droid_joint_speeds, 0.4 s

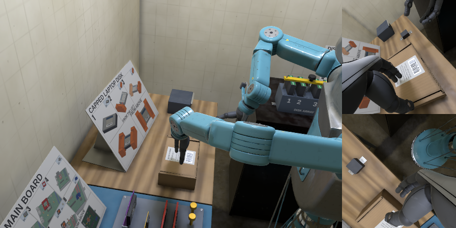R joints 102 29 -112 124 58 -69 -87, 455 -86 156, 85 18 -50, -50 -7 -86, 50, tips 15 15 125, 21 79 125, 4 79 126. L joints 108 23 -124 75 -54 41 146, 556 106 142, -7 16 -99, -36 92 17, 57, tips 15 -11 125, 21 -83 125, 4 -82 126. Torso joints 324. Base. Camera 390 929 939, 20 -78 -59, -95 -30 7

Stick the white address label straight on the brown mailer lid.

[0.00, 0.00, 0.00, 0.00, 0.00, 0.00, 0.00, 0.48, 0.000, 0.000, 0.000, 0.000, 0.000, 0.000, 0.000, 0.000, 0.000, 0.01, 0.08, 0.15, -0.32, 0.14, 0.35, -0.32, 0.41, 0.000, 0.000, 0.000, 0.000, 0.000, 0.000, 0.000, 0.000, 0.000, 0.000, 0.000, 0.000, 0.000]
